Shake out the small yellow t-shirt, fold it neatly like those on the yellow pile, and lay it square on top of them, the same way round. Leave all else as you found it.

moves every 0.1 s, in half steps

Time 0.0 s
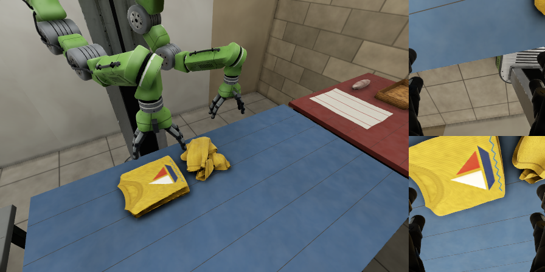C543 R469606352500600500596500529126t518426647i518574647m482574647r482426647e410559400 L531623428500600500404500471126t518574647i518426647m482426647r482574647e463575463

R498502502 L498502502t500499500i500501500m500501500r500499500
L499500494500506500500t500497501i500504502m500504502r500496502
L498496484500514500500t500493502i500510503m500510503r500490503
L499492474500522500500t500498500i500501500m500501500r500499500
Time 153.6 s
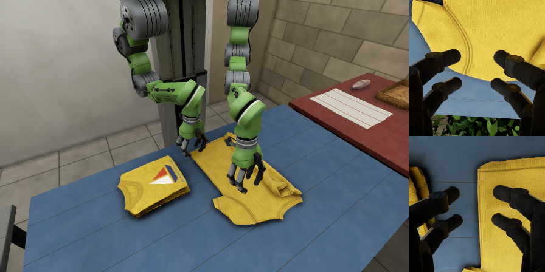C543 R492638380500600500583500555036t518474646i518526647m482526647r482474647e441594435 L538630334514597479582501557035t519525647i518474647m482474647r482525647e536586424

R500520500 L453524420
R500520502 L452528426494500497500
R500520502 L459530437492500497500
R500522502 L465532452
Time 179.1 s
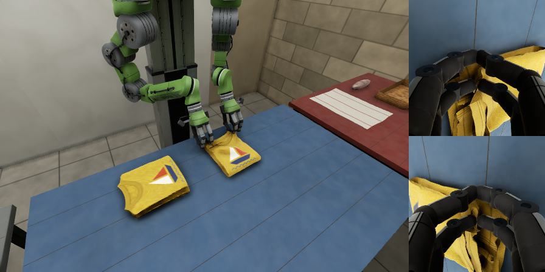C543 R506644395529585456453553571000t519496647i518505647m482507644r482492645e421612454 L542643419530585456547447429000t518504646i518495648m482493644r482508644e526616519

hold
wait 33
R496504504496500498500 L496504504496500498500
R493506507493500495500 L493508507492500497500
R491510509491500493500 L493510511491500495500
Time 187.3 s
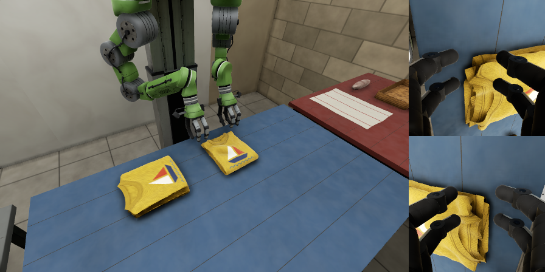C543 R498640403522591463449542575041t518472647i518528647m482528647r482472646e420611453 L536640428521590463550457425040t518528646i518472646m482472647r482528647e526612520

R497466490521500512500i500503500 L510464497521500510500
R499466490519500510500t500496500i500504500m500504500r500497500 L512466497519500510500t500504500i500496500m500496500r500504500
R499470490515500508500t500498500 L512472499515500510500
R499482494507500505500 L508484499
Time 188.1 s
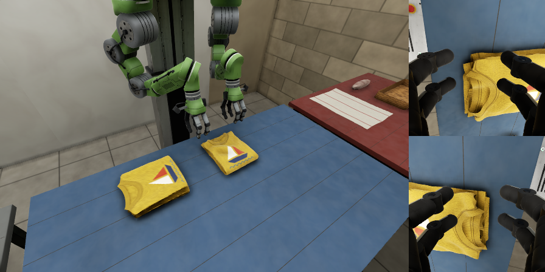C543 R497631401513597479446524580050t518467647i518533647m482533647r482468646e431604450 L539631427512597478554475419050t518533646i518467646m482467646r482533647e524606508

R512518499494500497500t500505499i500493499m500493499r500506499 L499516494496500498500t500495499i500507499m500507499r500493499
R514522498493500495500t500502500i500498500m500498500r500502500 L497522490493500495500t500498500i500502500m500502500r500498500
R517524496491500495500t500505499i500494499m500493499r500506499 L499526488491500495500t500496499i500506499m500506499r500494499
R517528496491500495500t500513497i500483496m500482496r500517496 L499528488491500495500t500488498i500517496m500517496r500482496
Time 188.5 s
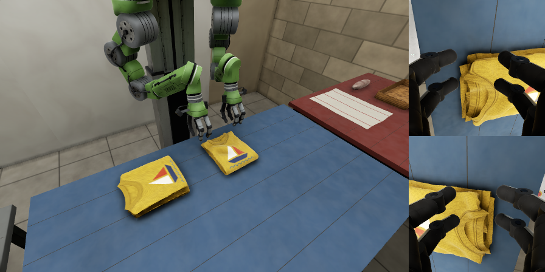C543 R500635400515595474447530579043t518471646i518529646m482529646r482471646e430608450 L539635425515595474553470421043t518530646i518471646m482471646r482529646e524610510

R515530496491500493500t500503501i500497501m500497501r500503501 L501528488491500495500t500496501i500503501m500503501r500497501
R511532493493500493500t500503500i500496500m500496500r500504500 L501530488491500495500t500498500i500503500m500503500r500497500
R507532493493500495500t500496502i500506502m500507502r500494502 L503530488493500495500t500503501i500494502m500494502r500507502
R507530491r500496501 L503530490
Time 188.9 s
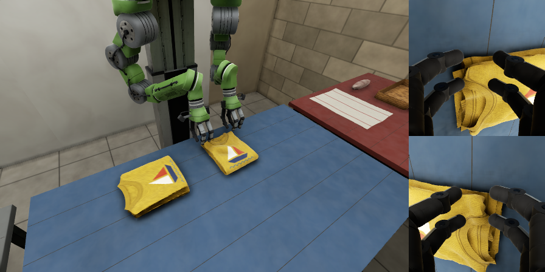C543 R503641398519593468448537577030t518476646i518522646m482522646r482478645e428612450 L540641422519593468552463423031t518525646i518477646m482477646r482522646e524614513

R507528493i500504501 L503530490
R505526493t500499500 L505528493
R503522492 L505522494
R500514496 L504512498
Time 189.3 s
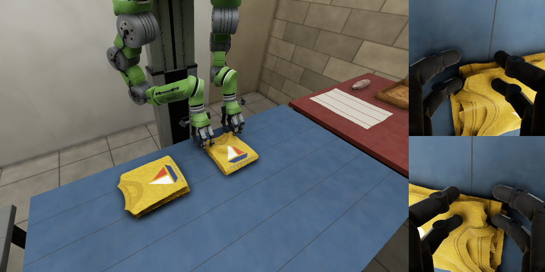C543 R504646397519593468448537577036t518474647i518526647m482526647r482475646e428614451 L540646421519593468551463423035t518526646i518474646m482474646r482526647e524615513

hold
L500502500
R500502500
Rt500503500i500497500m500497500r500502500 Lt500498500i500503500m500503500r500497500
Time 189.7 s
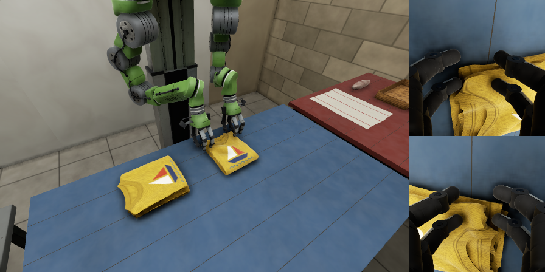C543 R504647397519593468448537577036t518474647i518526647m482526647r482475646e428614451 L541647420519593468551463423035t518526646i518474646m482474646r482526647e524615513

Rt500503499i500495499m500496499r500504499 Li500505499m500505499r500495499
Rt500509498i500487497m500488497r500512497 Lt500491498i500514496m500514496r500486496
Rt500501500i500498500m500498500r500501500 Lt500499500i500502500m500502500r500497500
Rt500505499i500493498m500492498r500507499 Lt500494498i500508498m500508498r500491498
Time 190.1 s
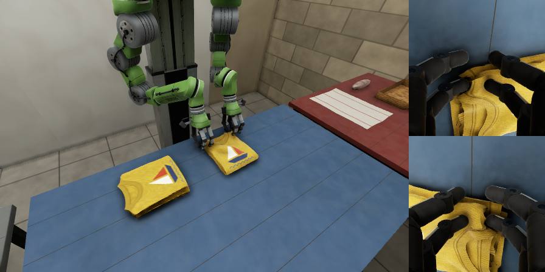C543 R504647396519593468448537577023t518480646i518518645m482519645r482481645e428614451 L541647421519593468551463423022t518520645i518482645m482482645r482518645e524615513

R500502498t500500501i500503502m500502502r500498502 Lt500501501i500497502m500497502r500503502
Rt500503499i500495499m500496499r500504499 Lt500498500i500503500m500503500r500497500
Rt500498501i500503501m500503501r500497501 L500504500t500493498i500510497m500510497r500490497
Rt500501501i500500501m500499501r500501501 Lt500500501i500500501m500500501r500500501
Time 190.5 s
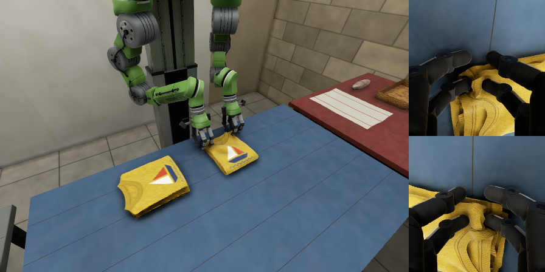C543 R504647396519593468448537577020t518481646i518517646m482518646r482482646e429614451 L541647420519593468551463423011t518515644i518488644m482488644r482512644e524616513

Rt500501500i500498500m500499500r500502500 L500502498t500502501i500498501m500499501r500501501
Rt500508497i500488496m500488496r500512496 Lt500498500i500503499m500504499r500496499
R500504500t500501500i500498500m500498500r500502500 L500502500t500501501i500499501m500499501r500500501
Rt500505499i500493498m500493498r500507498 Lt500496499i500505499m500505499r500495499
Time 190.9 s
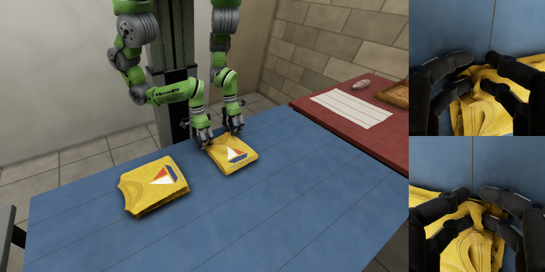C543 R505647396519593468448537577009t518486645i518511644m482512644r482488644e429614451 L541647420519593468551463423012t518516646i518488645m482488645r482512645e524616512

Rt500498502i500504502m500503502r500497502 Lt500500501i500498502m500498502r500503502
Rt500501500i500499500m500499500r500501500 L500502500t500498500i500502500m500502500r500498500
Rt500507497i500490496m500490496r500510496 Lt500493498i500510497m500511496r500489496
Rt500502500i500500501m500500501r500500501 Lt500497501i500500501m500500501r500500501
Rt500501500i500498500m500498500r500502500 Lt500499500i500502500m500502500r500498500
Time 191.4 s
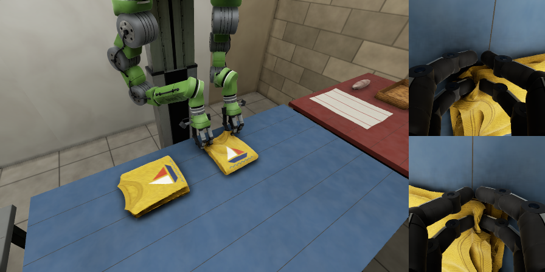C543 R505647396519593468448537577000t518490644i518506643m482509644r482491644e429614451 L541647420519593468551463423002t518511645i518493644m482491645r482509646e524616512

R500502500t500496502i500506503m500503502r500497502 Lt500496499i500506498m500509497r500490497
Rt500501500i500498499m500497499r500503499 Lt500500501i500497501m500498500r500502500
Rt500507497i500489495m500489495r500511495 Lt500500501i500499502m500498501r500501501
Rt500502501i500498501m500498501r500503501 Lt500498501i500500502
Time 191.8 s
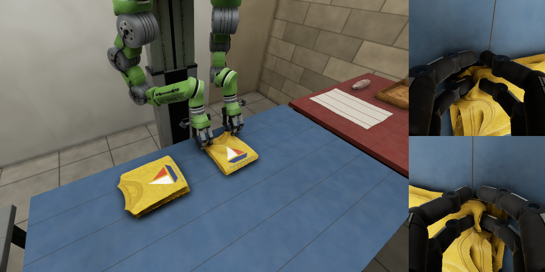C543 R505647396519593468448537577000t518490645i518506644m482509645r482491645e429614451 L541647420519593468551463423003t518511646i518491646m482489646r482510646e524616512

Rt500501502i500501503m500504502r500496502 Lt500496500r500501500
R500502500t500501502i500501503 Lt500495500i500505500
Rt500504500i500497501r500497500 Lt500495500i500505500
Rt500505500i500495500 Lt500495500i500506500
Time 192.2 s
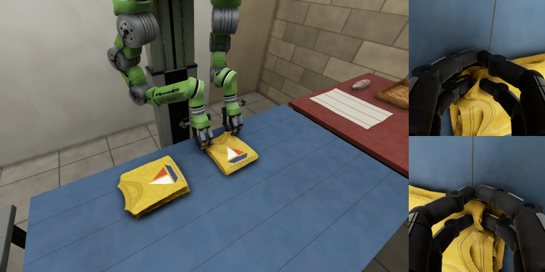C543 R505647396519593468448537577000t518492647i518506647m482512647r482488647e429614450 L541647420519593468551463423000t518507647i518494647m482489647r482511646e524616512

Rt500505500i500494500 Lt500494499i500506499
Rt500506500i500494499 Lt500495498i500507497m500504499r500496499
Rt500507499 Lt500486493i500521489m500518492r500483493
Rt500513493i500480490m500484493r500516494 Lt500476486i500535477m500531482r500470483
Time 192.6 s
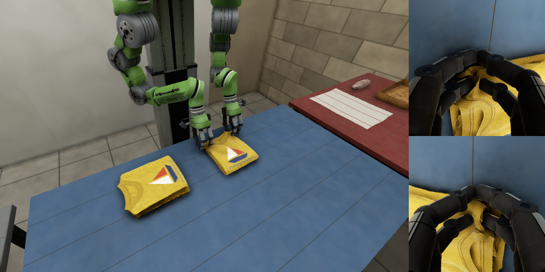C543 R505647396519593468448537577000t518494649i518506649m482512647r482487646e429614450 L541647420519593468551463423000t518505647i518494648m482491646r482509646e524616512

Rt500524486i500465478m500469483r500531484 Lt500469479i500543466m500538473r500462473
Rt500531478i500455464m500461473r500538474
Rm500462474 Lm500538473
Ri500456465
R500500500 L500502500
R502492496 L502492496
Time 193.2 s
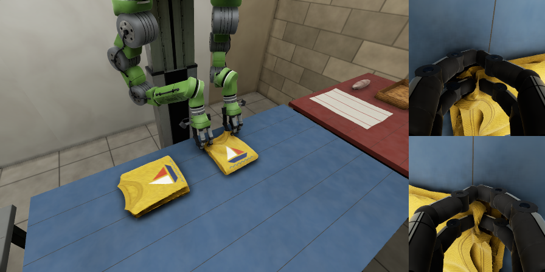C543 R505647396519593468448537577000t518496647i518505648m482508645r482492645e429614450 L541647420519593468551463423000t518504647i518495648m482492646r482508645e524616512

R505482493502500500500t500529480 L505482491502500500500
R507474489504500500500 L507474489504498500500
R508470487504500500500 L510470487
R508470487504500500500 L508470487504500500500
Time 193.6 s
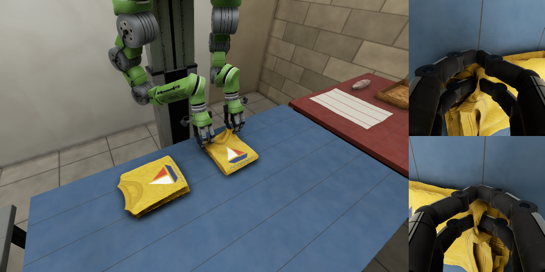C543 R506642394519593470448536578000t518496647i518505648m482508645r482492645e433613449 L542642418519593470552464423000t518504647i518495648m482492646r482508645e524615507

R507474491 L507476491
R505484494502500500500 L505486494
hold
L500500500
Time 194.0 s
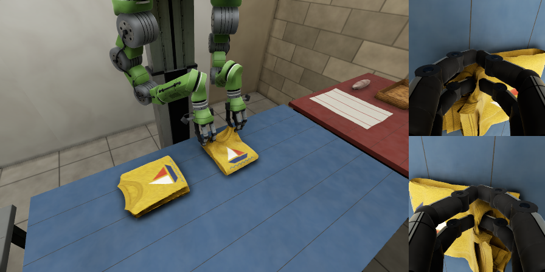C543 R507638392519594471448534578000t518496647i518505648m482508645r482492645e436612447 L543638416519594471552465422000t518504647i518495648m482492646r482508645e524613503

hold
hold
hold
R495512506 L495512506
R493520509498500498500 L493520509498500498500
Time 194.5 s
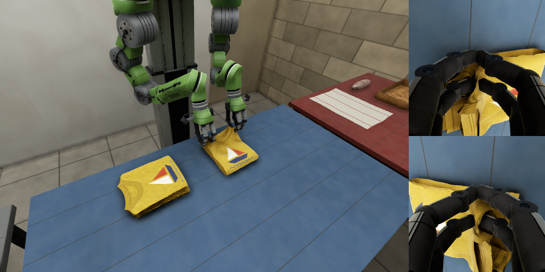C543 R507638393519594471448534578000t518496647i518505648m482508645r482492645e435612447 L543638416519594471552465422000t518504647i518495648m482492646r482508645e524614504

R492526513496500498500e487504509 L490526513e499514524
R490528513496500498500 L490528515498500498500
R490528513 L490526513496500498500
R493522511498498498500 L493522511
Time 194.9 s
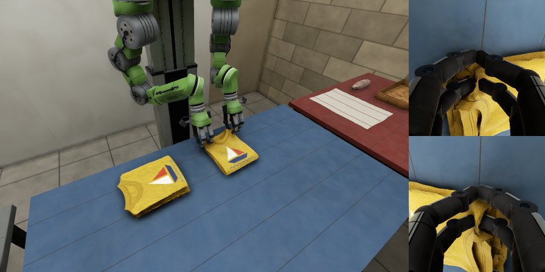C543 R505644395520593469448537577000t518496647i518505648m482508645r482492645e430614450 L541644419521593469551463423000t518504647i518495648m482492646r482508645e524616509

R497514508 L497514508
R498506502
L500504500
hold
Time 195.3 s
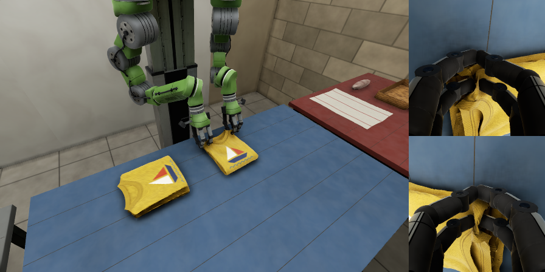C543 R504645396521593469448537577000t518496647i518505648m482508645r482492645e429614451 L541645420521593469551463423000t518504647i518495648m482492646r482508645e524616511

hold
Lt500475483i500538472m500534477r500467478
Lt500490492i500519487m500518490r500483490
Lt500507499i500497497m500498499r500502499
Lt501511500i500489499m500492501r500508501
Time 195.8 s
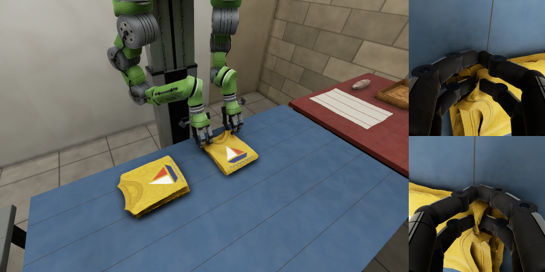C543 R504645396521593469448537577000t518496647i518505648m482508645r482492645e429614451 L541646420521593469551463423000t518508645i518494645m482491645r482510645e524616511

Li500489501m500491502r500508502
Lt500506501r500507502
Lm500497501r500502501
hold
Lt500506500i500493500m500495500r500505500
